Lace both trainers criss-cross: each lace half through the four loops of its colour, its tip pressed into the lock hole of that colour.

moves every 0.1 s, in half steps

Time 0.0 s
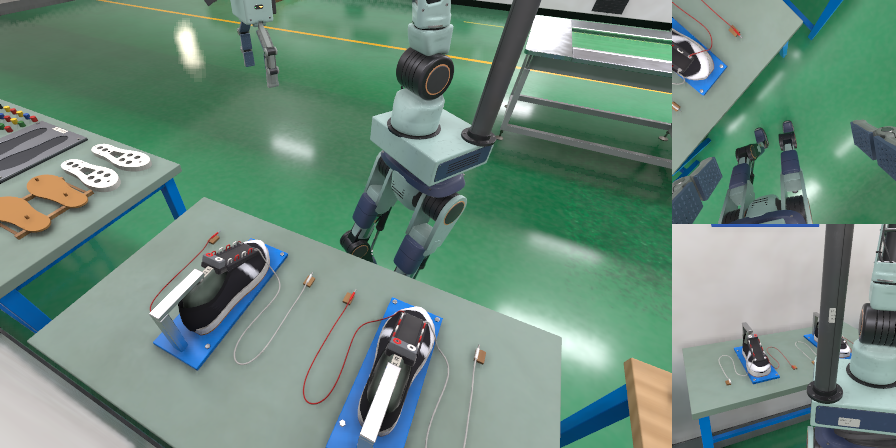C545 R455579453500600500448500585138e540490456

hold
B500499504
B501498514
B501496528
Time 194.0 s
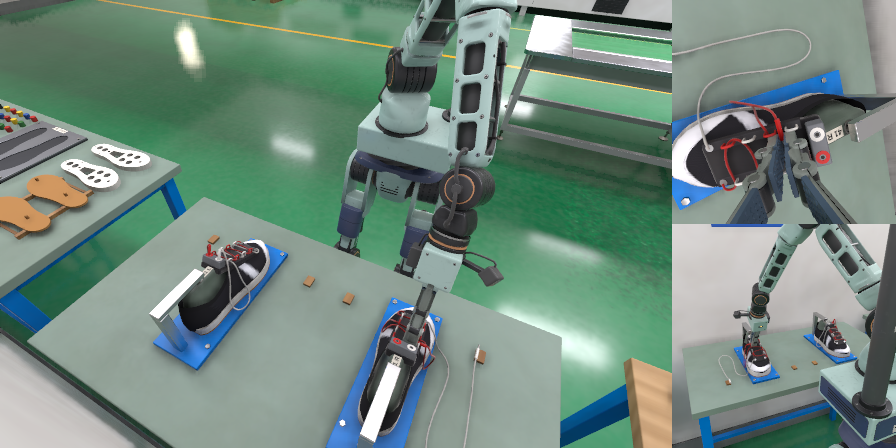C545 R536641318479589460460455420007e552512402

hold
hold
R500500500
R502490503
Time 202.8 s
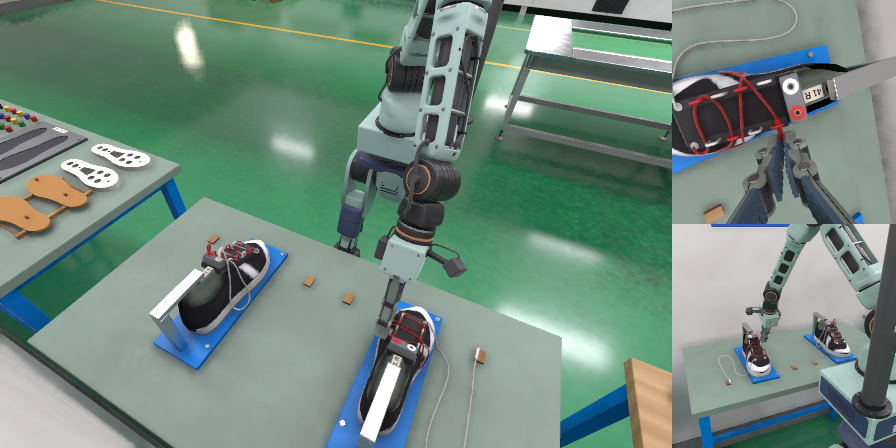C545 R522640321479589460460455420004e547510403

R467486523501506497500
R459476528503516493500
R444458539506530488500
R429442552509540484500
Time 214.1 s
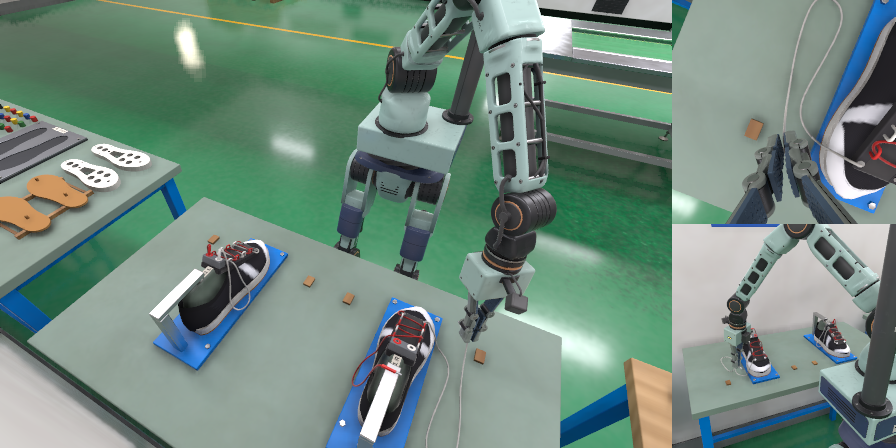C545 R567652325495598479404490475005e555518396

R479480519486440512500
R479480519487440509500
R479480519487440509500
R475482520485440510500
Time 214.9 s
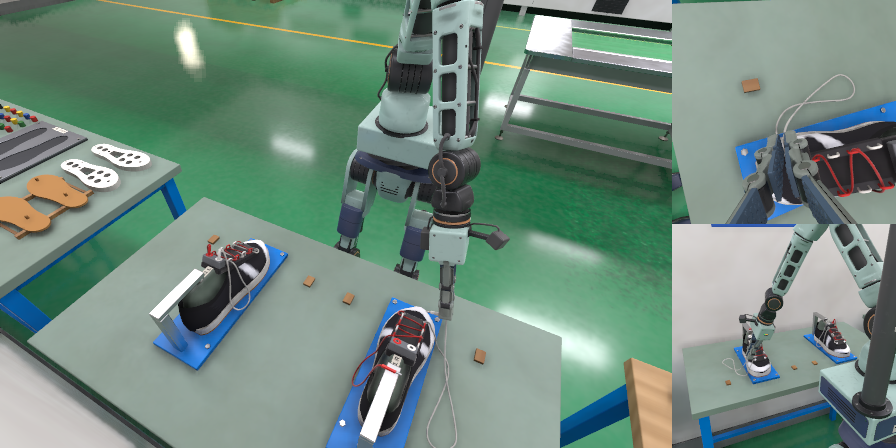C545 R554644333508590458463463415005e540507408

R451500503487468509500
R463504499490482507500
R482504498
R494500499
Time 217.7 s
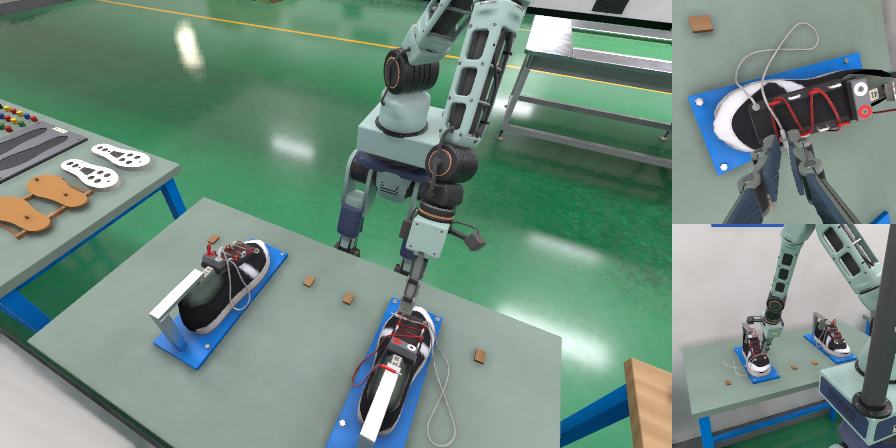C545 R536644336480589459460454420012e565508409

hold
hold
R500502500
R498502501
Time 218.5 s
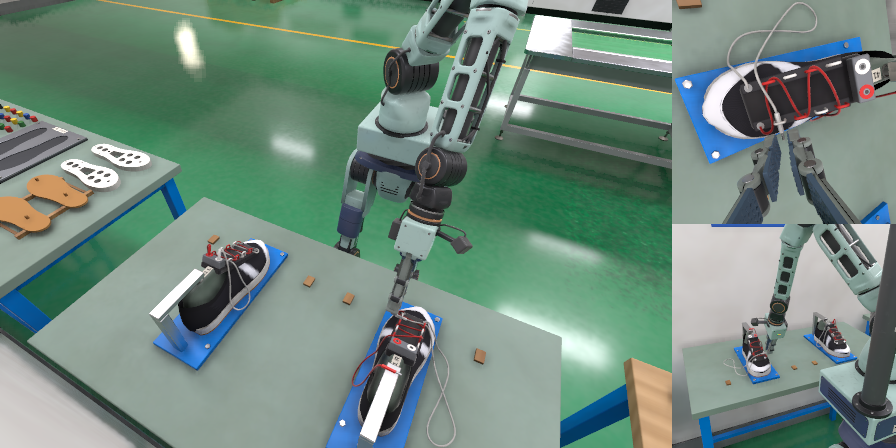C545 R531646337479589460460455420012e564509407

R498518490
R507508493
hold
R503500498500500500488
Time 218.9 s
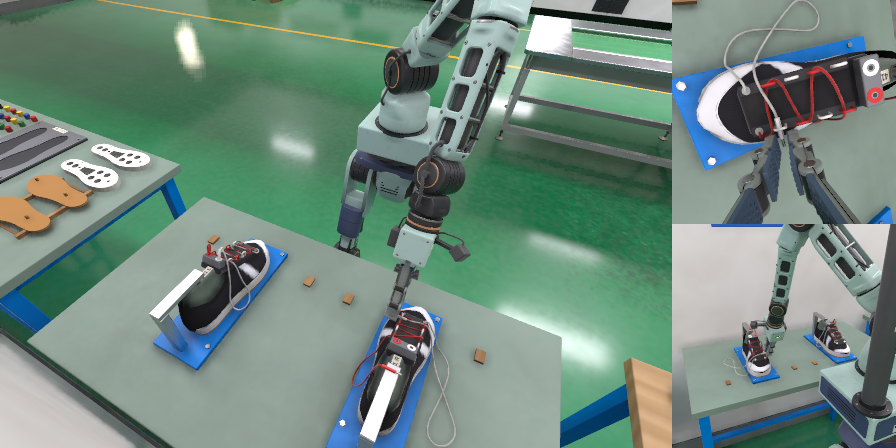C545 R531649336479589460460454420012e565512404

hold
hold
hold
hold
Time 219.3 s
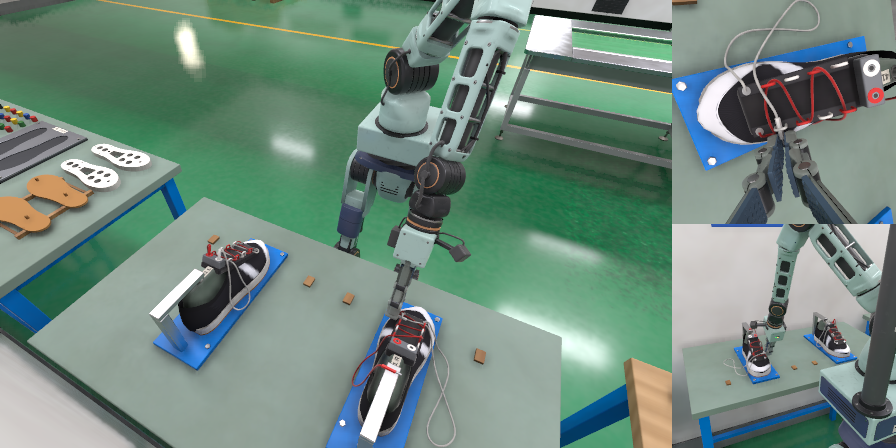C545 R531649336479589460460455420005e565512404

hold
R500498500
R487496506
R474494515499502498500
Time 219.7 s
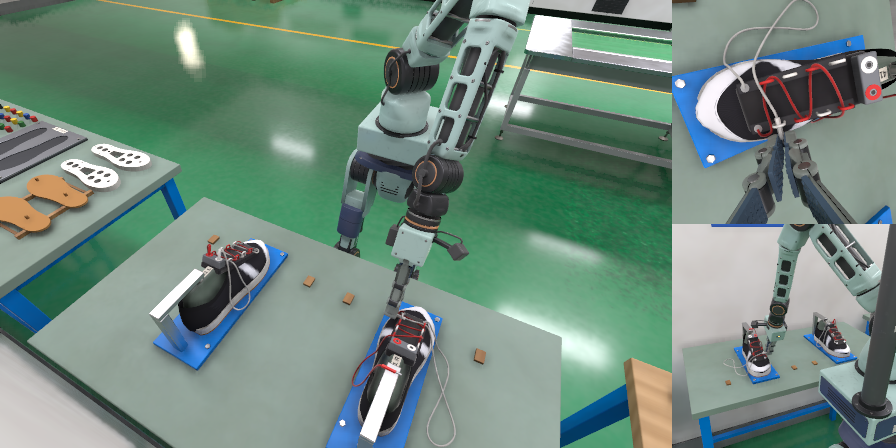C545 R529649336479589460460454420004e564511405

R463484523501514494500
R458474527503530491500
R451460531507546485500
R443450534506558481500
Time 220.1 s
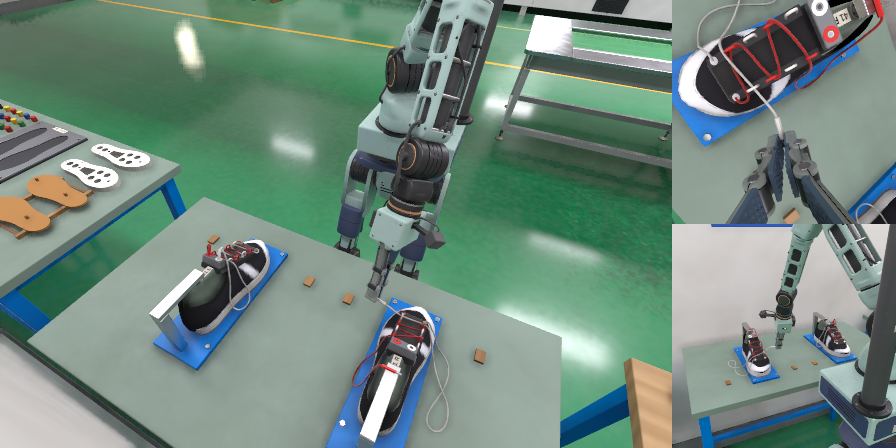C545 R519642343477592468436461434004e553505410

R442448535507562478500
R443450537508564480500
R443448537508564480500
R443448537508562480500
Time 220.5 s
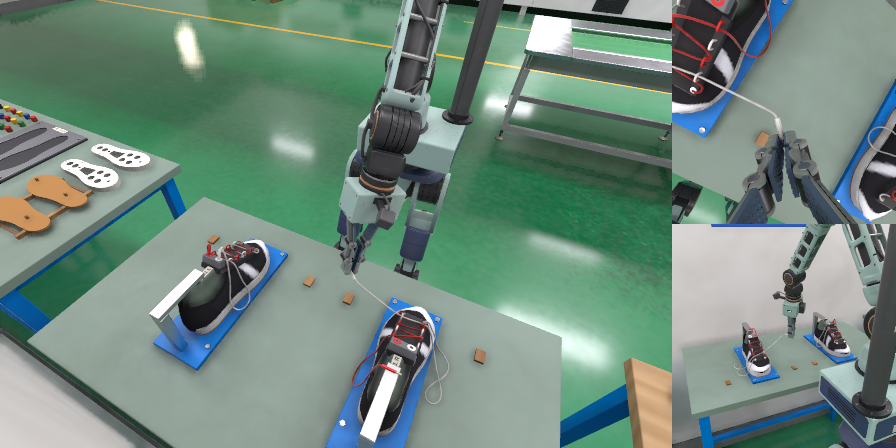C545 R506630351480597484407476471004e541499419

R441446538507564478500
R445450536505562479500
R451456531506562481500
R459462526504564481500
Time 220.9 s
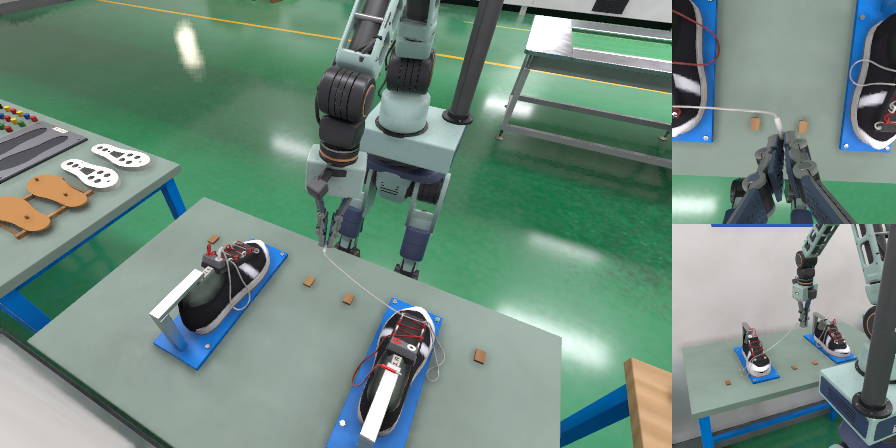C545 R495619359491599495402492518004e535497424

R475474517499564481500
R491486508496564483500
R509500496491566487500
R524512486488564489500
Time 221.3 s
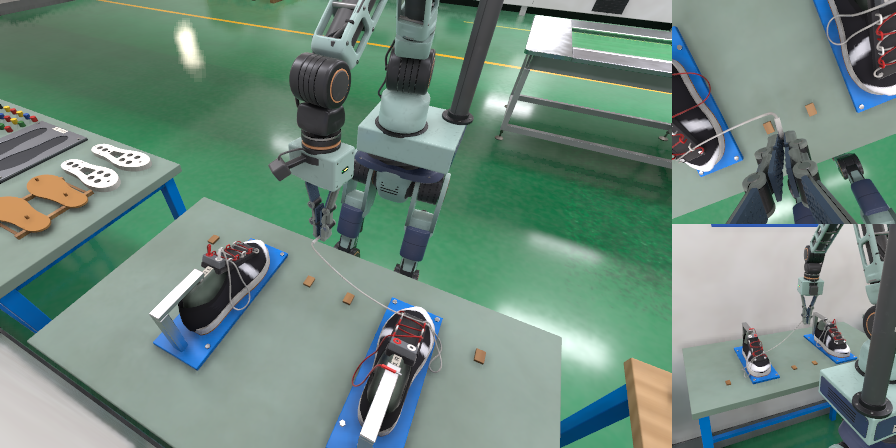C545 R495617360500600491422506563004e534497425

R539524475483562490500
R552532469482564491500
R558538465481564494500
R561540462479564495500
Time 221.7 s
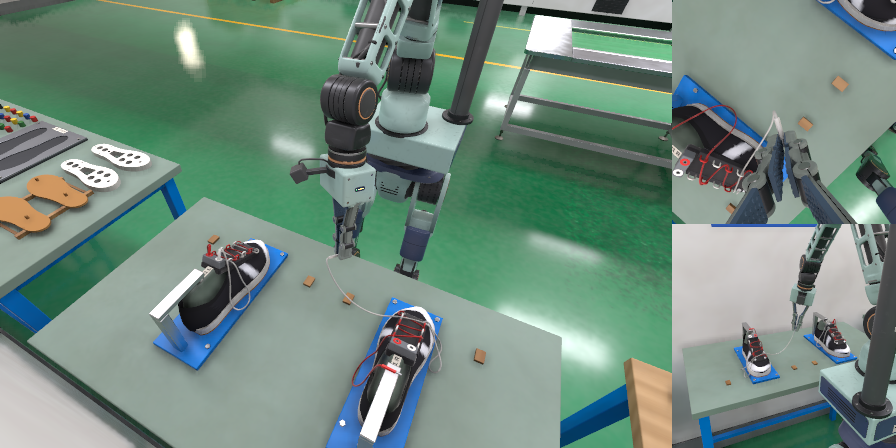C545 R506624352499597478461520590004e538497425

R561542462478564493500
R560540463478564493500
R560540463478562493500
R563540461479562495500
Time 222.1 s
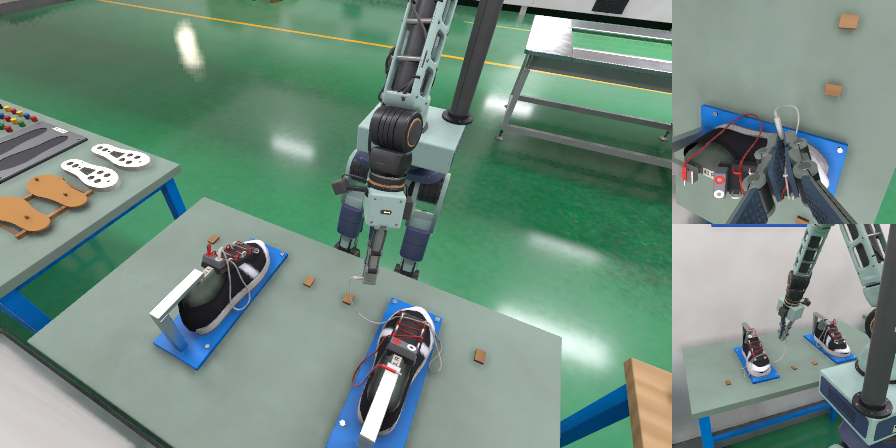C545 R520634344490593465508536593004e546499419

R561536462482554495500
R562534459485544496500
R556530458489530498500
R552524459492520498500
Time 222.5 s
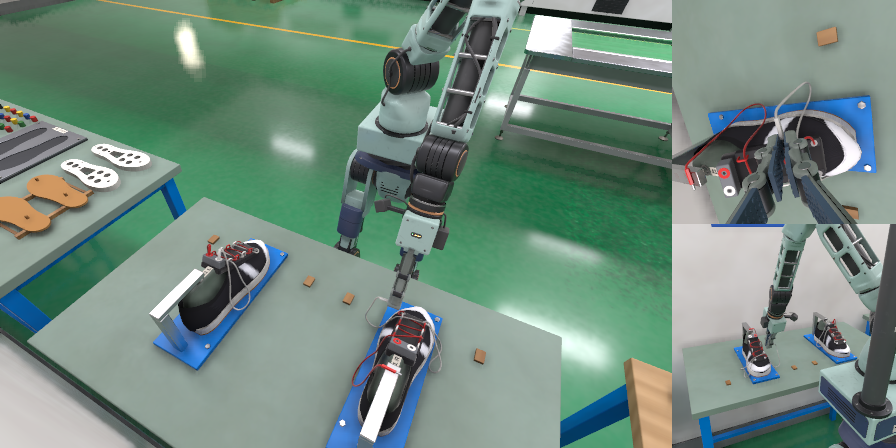C545 R533641335481590460535544583004e565506411

R542518469494514499500
R530512479497508499500
R516506489
hold
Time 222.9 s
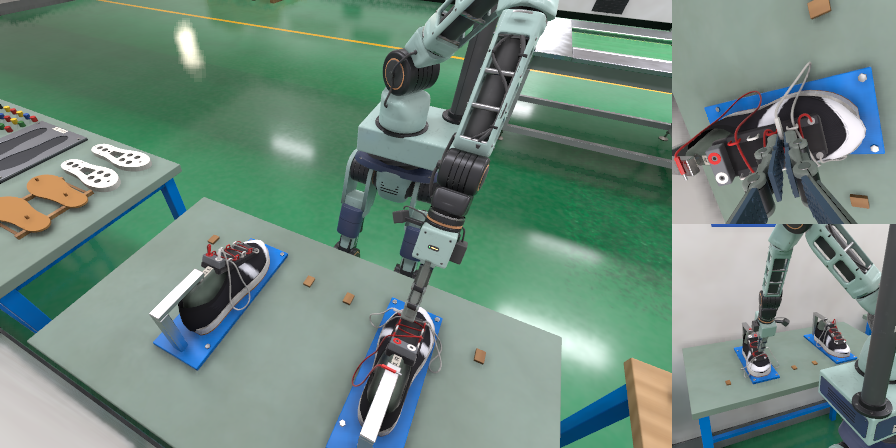C545 R538643331479589460539545580004e575512408

R500500500499500498500
hold
hold
hold
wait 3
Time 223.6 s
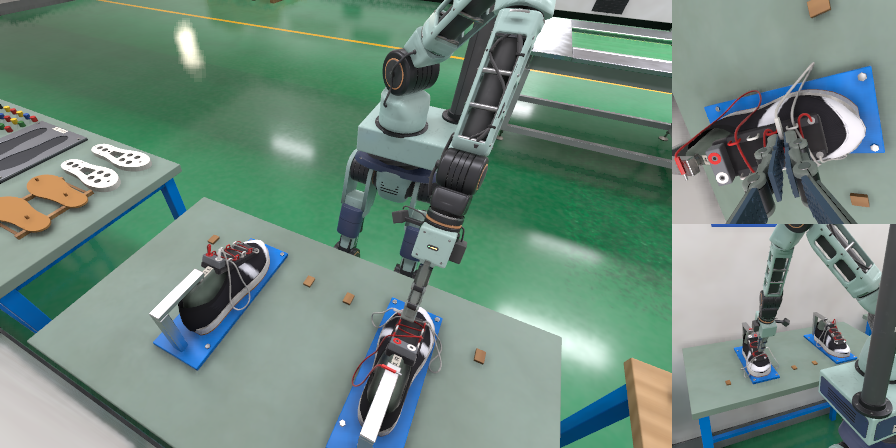C545 R538643331479589460540545580004e574511408

R501508494
R500518490
R500520490
R498514494
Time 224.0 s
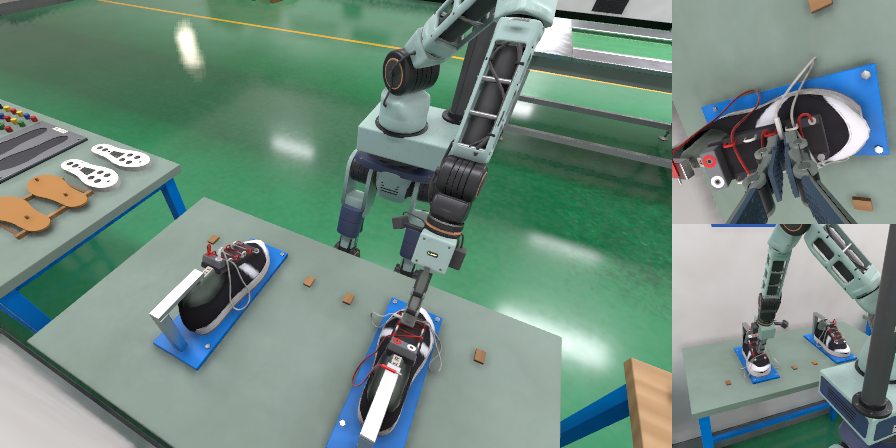C545 R538646329479589460540545580004e574513405

R498506497
R499502498500500500510
R499502498500500500506
hold
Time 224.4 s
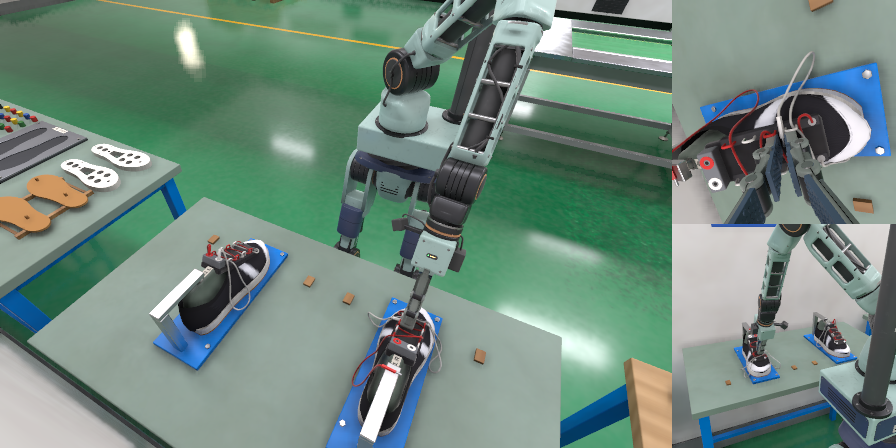C545 R538647329479589459540546580011e573514405

hold
R500502500
R502494503
R506484508
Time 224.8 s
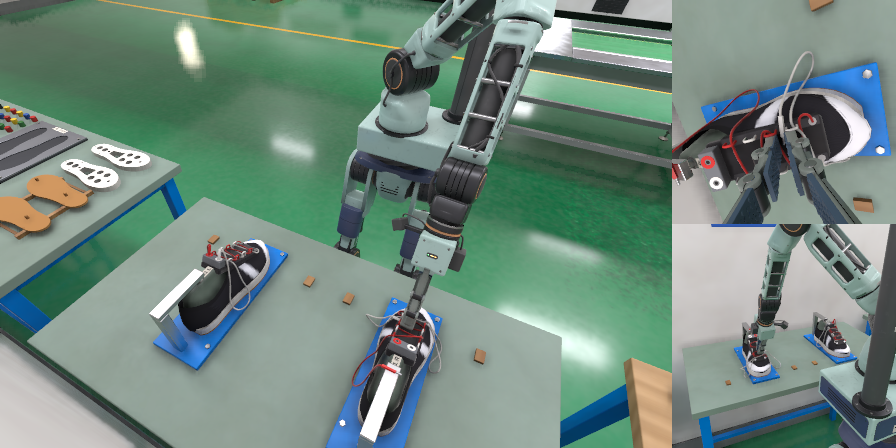C545 R538646329479589459540546580012e573513406

R504478512
R497478514
R481486515
R468496517
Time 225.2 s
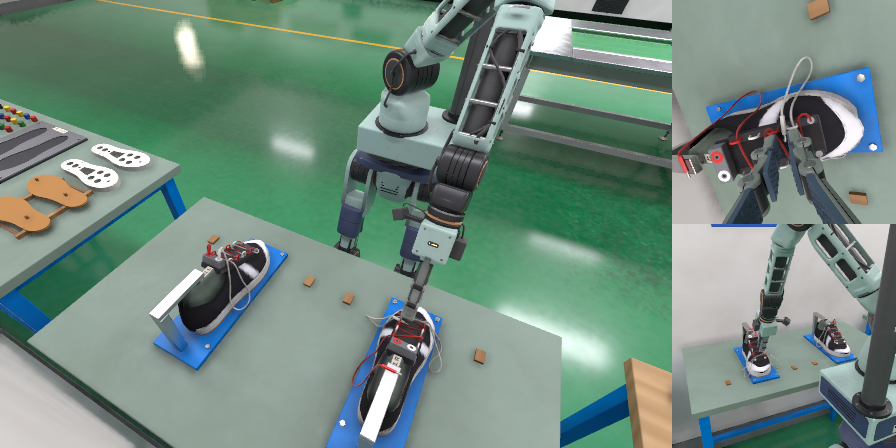C545 R537642332479589459540546580012e573510409

R463502516
R468504510
R481504508
hold
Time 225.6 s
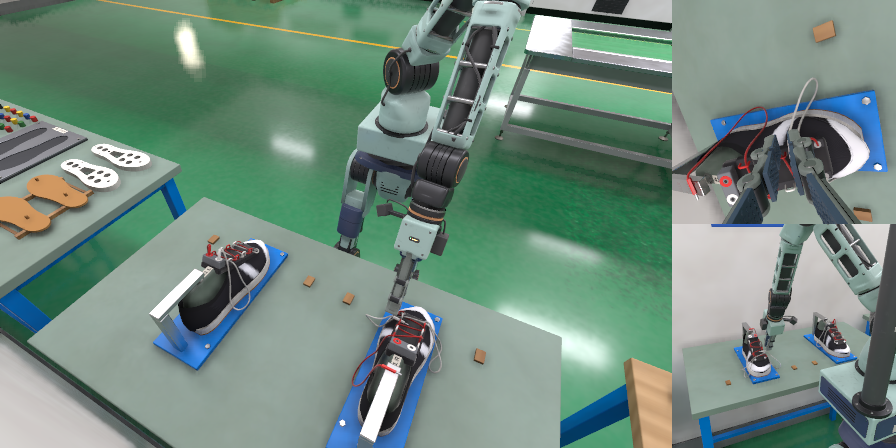C545 R531643335479589459540546580012e565508409

hold
hold
R498510497500500500503
R495518496
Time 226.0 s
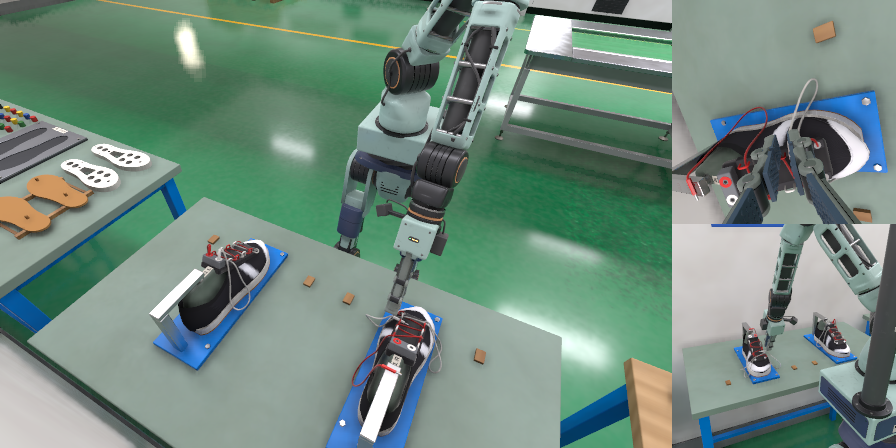C545 R531643335479589459540546580012e564508408

R494522495
R494520492
R500514493
R505506494
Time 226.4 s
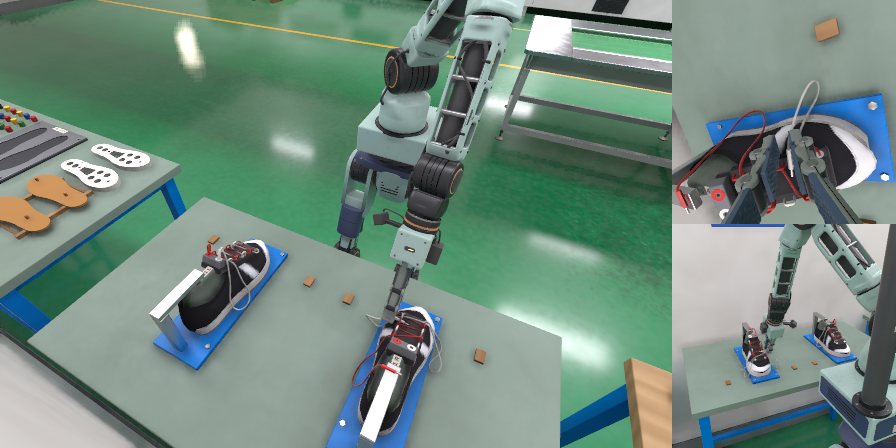C545 R530647333479589460540546580015e562511404

hold
hold
hold
R500500500500500500485
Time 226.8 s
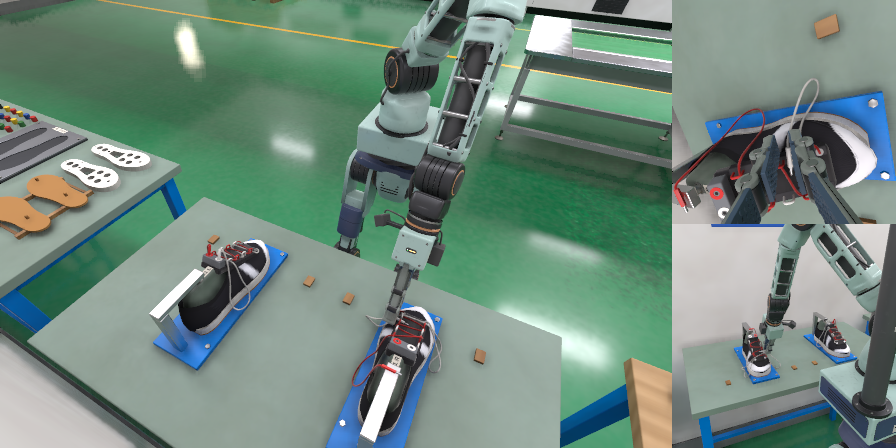C545 R530648333479589459540546580015e562511404

hold
hold
hold
hold
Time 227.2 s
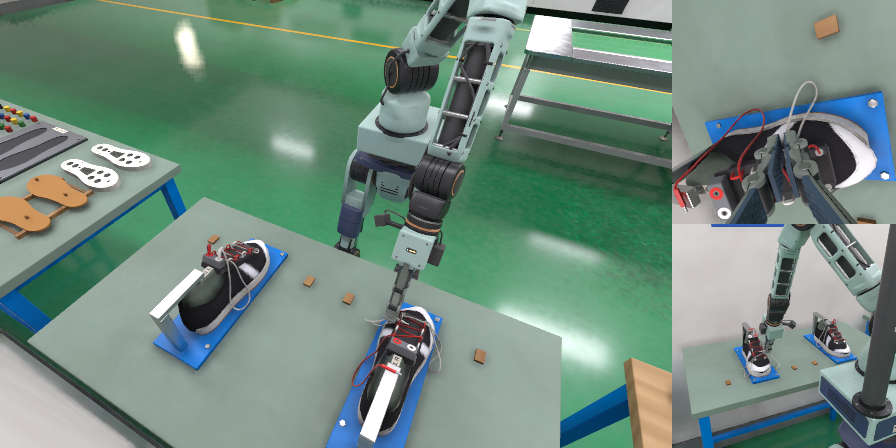C545 R530648333479589460540546580005e563511404

hold
R502490503
R507476510500502500500
R511478512504508502500
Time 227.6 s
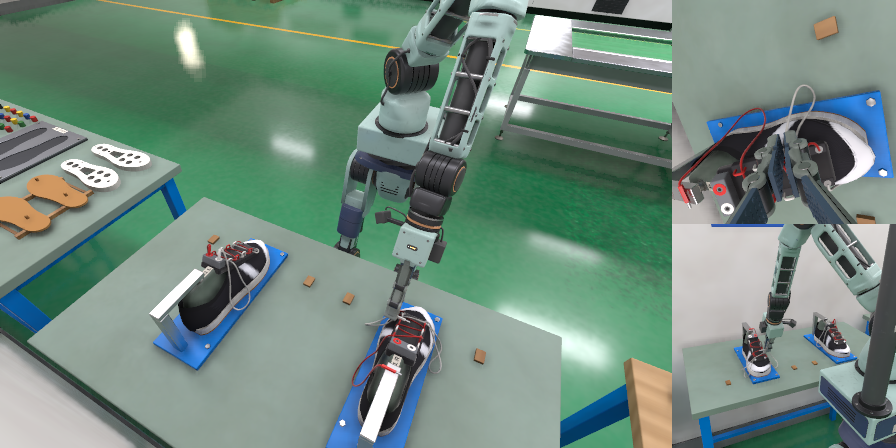C545 R531645334479589460540546579004e564510406

R512486504507516507500
R514490493508520512500
R515492487509524516500e646580511
R515496487509528516500e631598507
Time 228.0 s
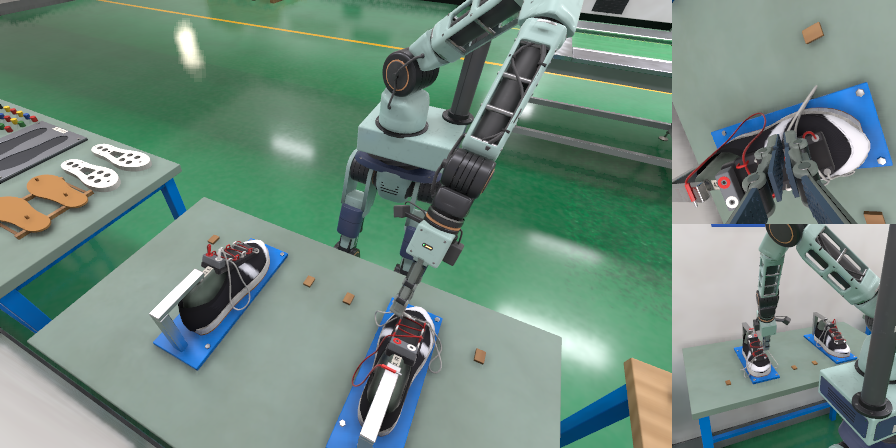C545 R534643334468590469549543576004e591520409

R516500484509528516500e610602504
R515500487507526514500
R507502493504516509500
R502502499502506503500
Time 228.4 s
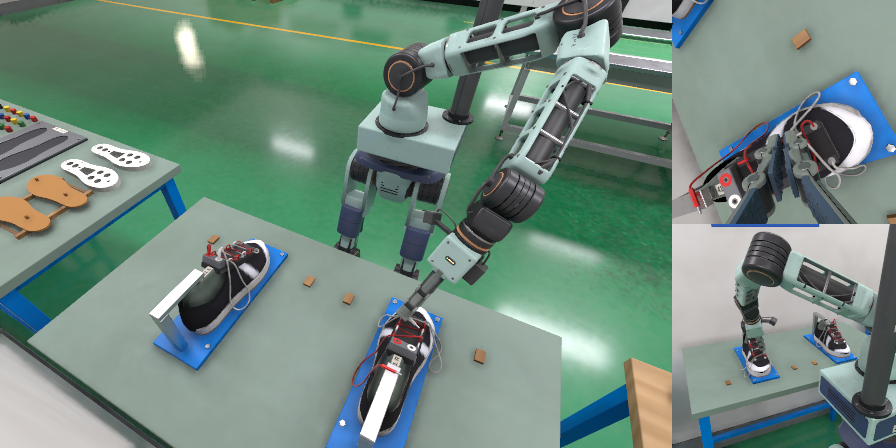C545 R537643331454587481557545569004e609539409

R498500501
R500500500
hold
hold
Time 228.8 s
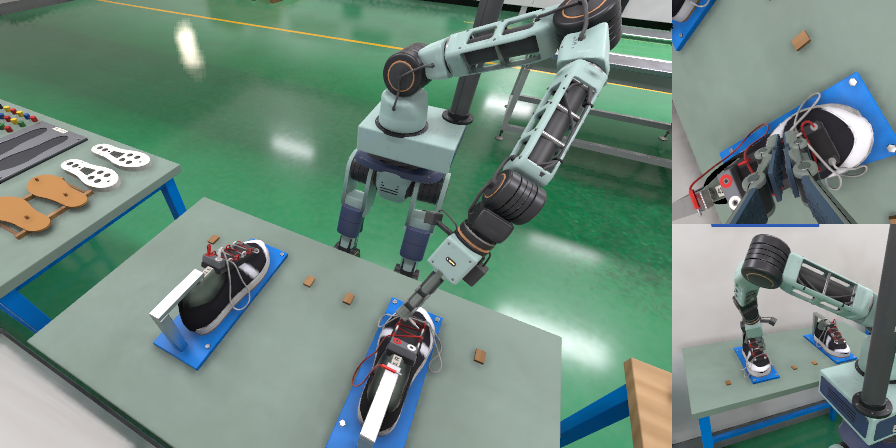C545 R537643331454587482558544569004e609539409

R505504494501496502500
R508508487502492503500
R510508483502488503500
R510506486501484504500
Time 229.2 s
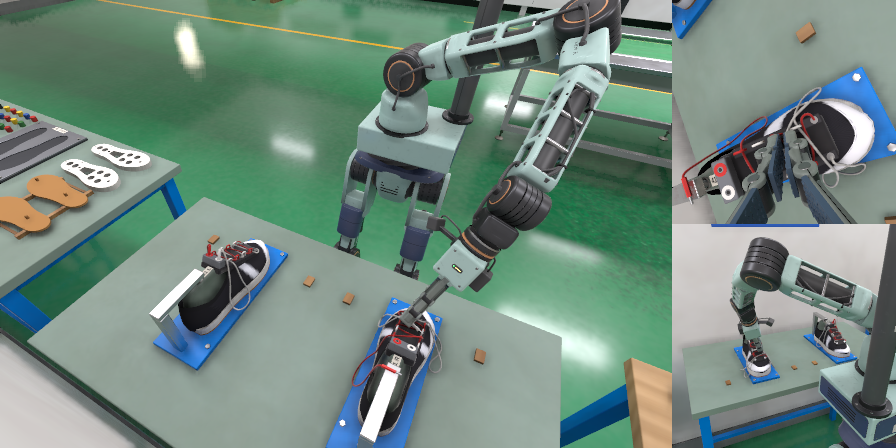C545 R539644328454586480551545573004e609541409

R510504486498482501500
R513504486498482497500
R511504488495482493500
R509504489495482493500
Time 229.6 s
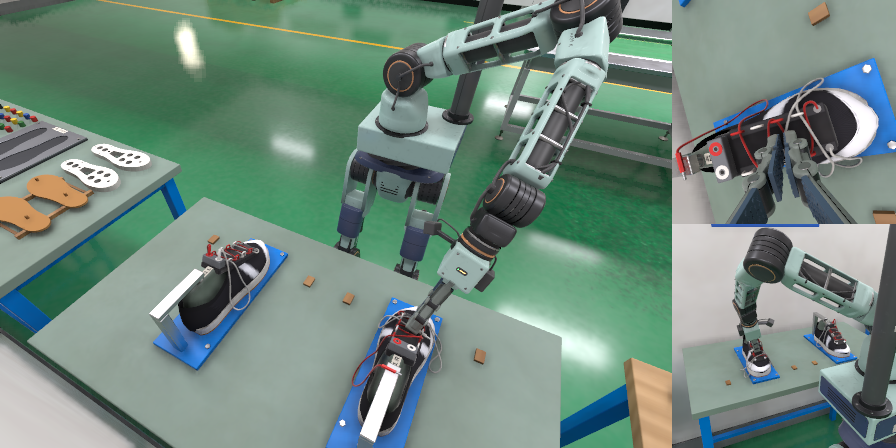C545 R541645325459587472542546578004e606536409

R505502494497488495500
R503502498499496498510
R503502498500500500506
hold
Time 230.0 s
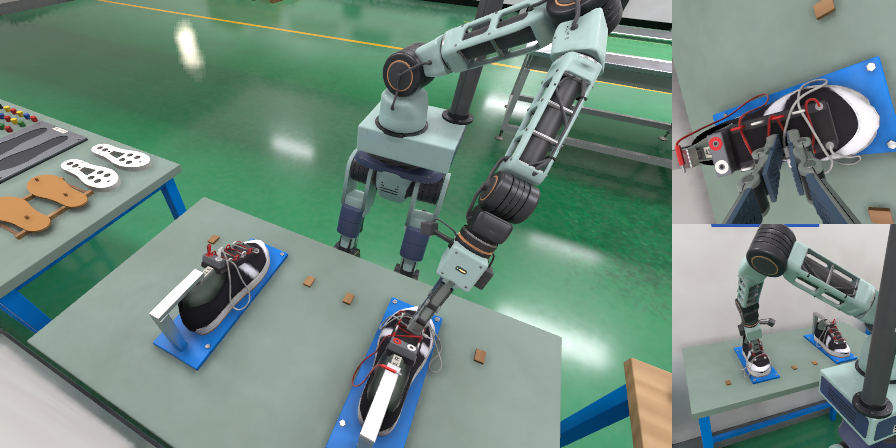C545 R541645325461587470540546580012e604533408

hold
R500500500
R502494503498498494500
R503484508496494491500
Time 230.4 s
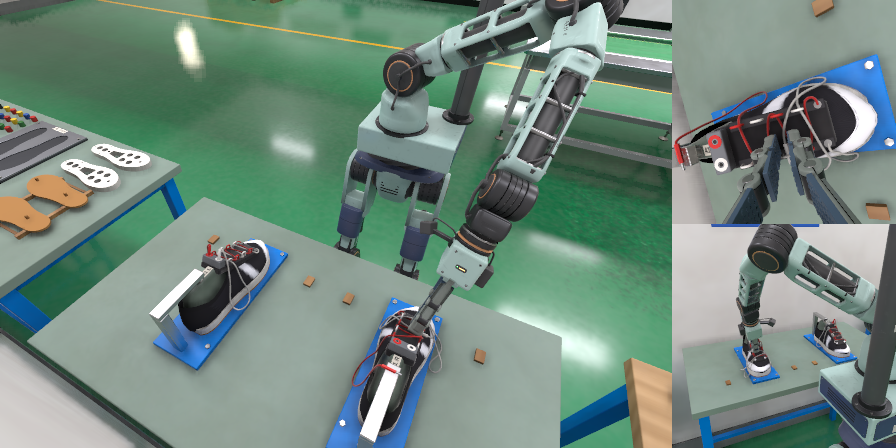C545 R542644325464588468540545580012e602531409

R502478510494492485500
R508480509492490481500
R515490497493490483500
R518500487494492487500
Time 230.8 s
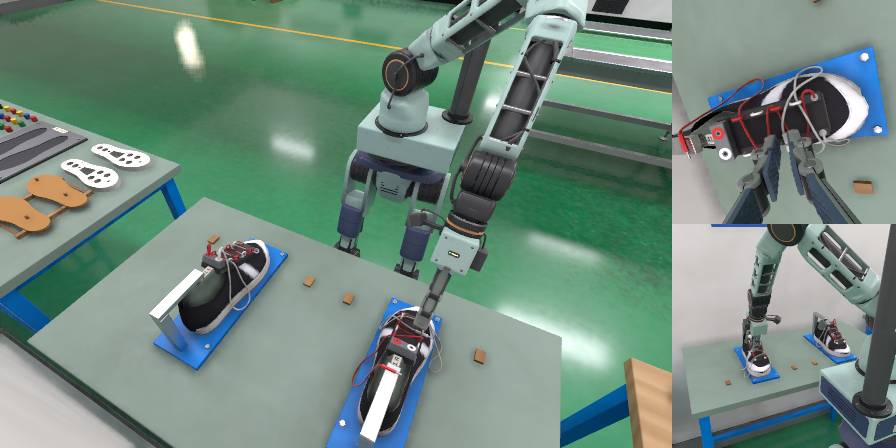C545 R544641326477589461540545580012e588517410

R514504488497496492500
hold
R503500501499500498500
hold
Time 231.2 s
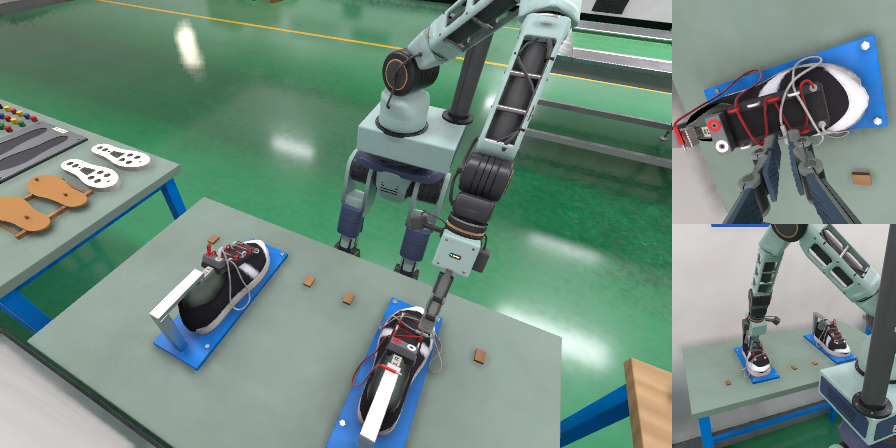C545 R546641325479589460540545580012e584515409

hold
R515506490
R528516481
R521524478
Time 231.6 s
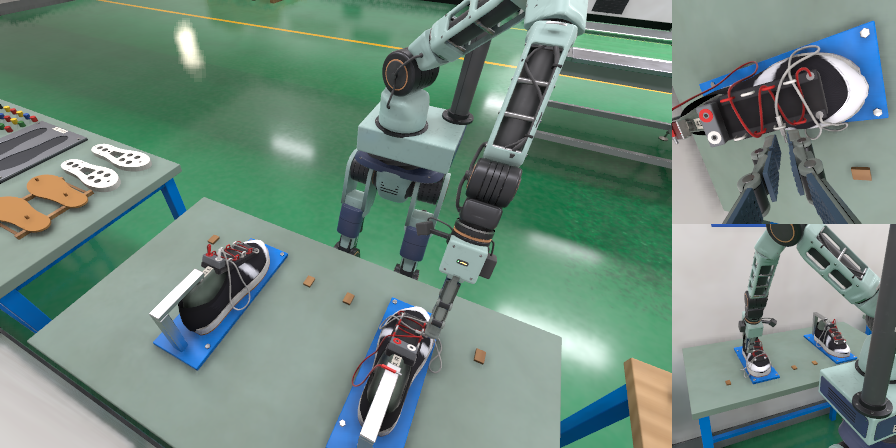C545 R548643323479589460540545580012e586518408

R503526483
R491518494
R490506502
R495500503
